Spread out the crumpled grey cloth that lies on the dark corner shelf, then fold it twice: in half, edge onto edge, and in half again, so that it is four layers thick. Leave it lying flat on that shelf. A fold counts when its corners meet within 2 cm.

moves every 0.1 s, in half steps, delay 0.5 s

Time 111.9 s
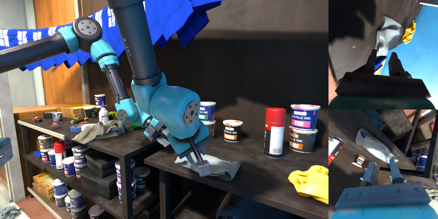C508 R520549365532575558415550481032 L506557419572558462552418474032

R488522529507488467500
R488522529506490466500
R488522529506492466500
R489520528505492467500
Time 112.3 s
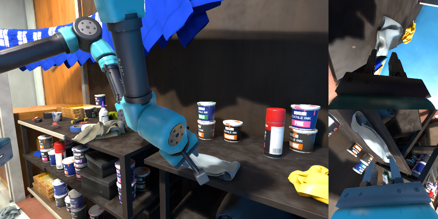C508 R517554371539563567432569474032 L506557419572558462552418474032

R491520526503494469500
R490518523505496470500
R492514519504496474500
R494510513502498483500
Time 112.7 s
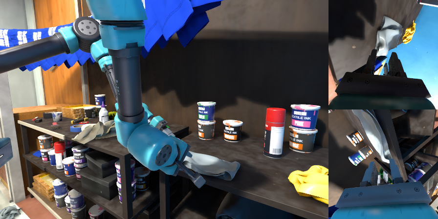C508 R514559378547549573454585473032 L506557419572558462552418474032

R496506507502500491500
hold
hold
R508506512500498500494
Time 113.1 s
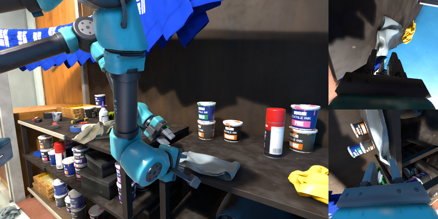C508 R512563383554535577476594474032 L506557419572558462552418474032

R516512521
R518512526
R519510527
R521506528
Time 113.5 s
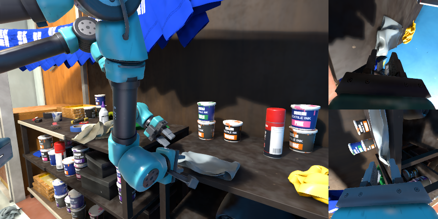C508 R512564384555531577482595475032 L506557419572558462552418474032

R521504528
R518502526
R515500523
R508500515
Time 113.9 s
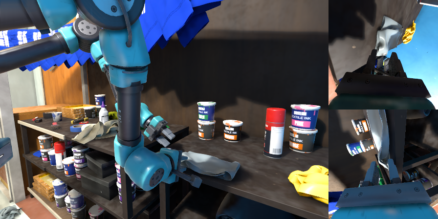C508 R515566389555531578483595475026 L506557419572558462552418474032

hold
R500500500
hold
R500500500500500500474
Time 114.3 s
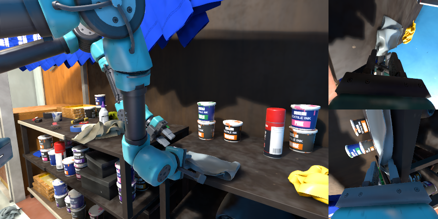C508 R519567395555531578482595475026 L506557419572558462552418474032

R501500498
hold
hold
R499500502
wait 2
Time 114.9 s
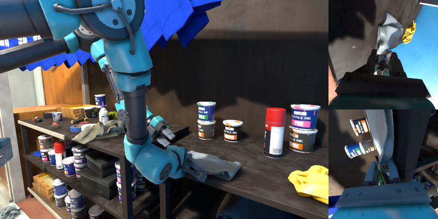C508 R520567396555531578482595475021 L506557419572558462552418474032

hold
hold
R503482497496500502500
R505464497493500505500
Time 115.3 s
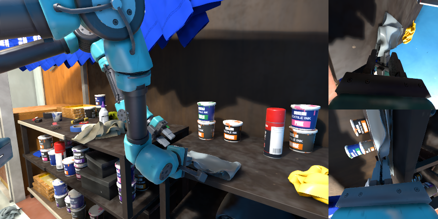C508 R520567396555531578482595475003 L506557419572558462552418474032

R508456497492500506500
R511456496492500506500
R511456496490500505500
R508460497492500503500
R504478498
R500494500499500502500
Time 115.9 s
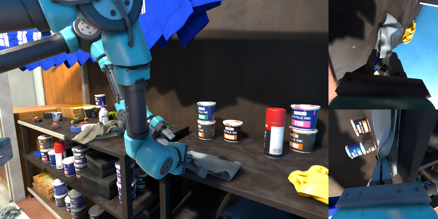C508 R520563396554534577481594472003 L506557419572558462552418474032

hold
hold
hold
hold
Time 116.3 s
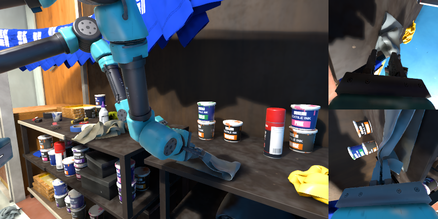C508 R522554395553540575477591467003 L506557419572558462552418474032

hold
hold
hold
hold
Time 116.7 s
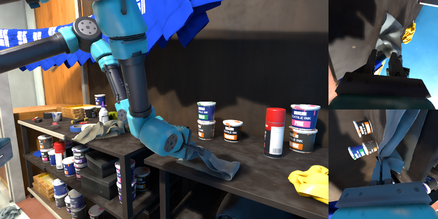C508 R522553395553541575477591466003 L506557419572558462552418474032

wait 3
L505506488500494500468
L511510475498486499500
L513514469500484497500
L513514469501482498500
L513514466501480498500
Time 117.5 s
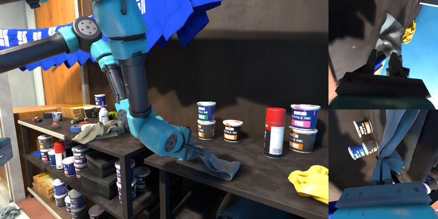C508 R522553395553541575477591466003 L506557419572558462552418474032

L512514468500482497500
L512514471498482499500
L515516471500482500500
L521516473501484498500
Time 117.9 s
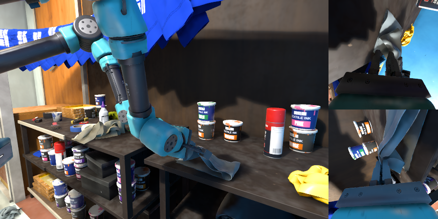C508 R522553395553541575477591466003 L508559415576557468553418479013

L522520477498486499500
L526518485500490500500
L529520494500492500500
L531514498
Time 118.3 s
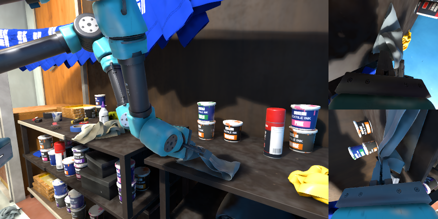C508 R522553395553541575477591466003 L511562408580556479554417487000

L527512499
L517504502
hold
hold
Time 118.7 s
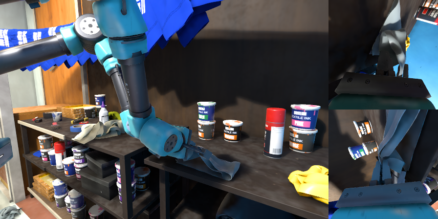C508 R522553395553541575477591466003 L515566403582555487555417493000

hold
hold
L505490507
L510480513
